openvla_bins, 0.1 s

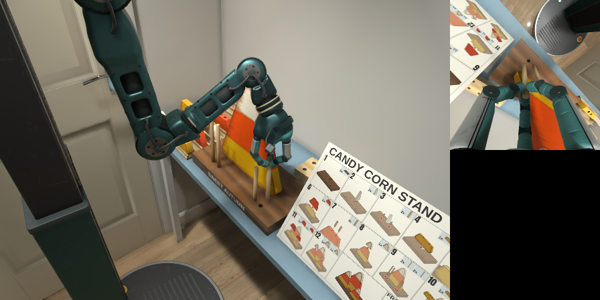R 116 29 867, 2 75 66, -76 -42 50, 5, tips 0 -9 151, 10 6 151, -10 6 151. Base. Camera 780, -2 -78 -63

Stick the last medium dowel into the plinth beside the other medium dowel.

125 133 130 129 128 129 58 128 128 128 128 128 128 128 128 128 128 128 128
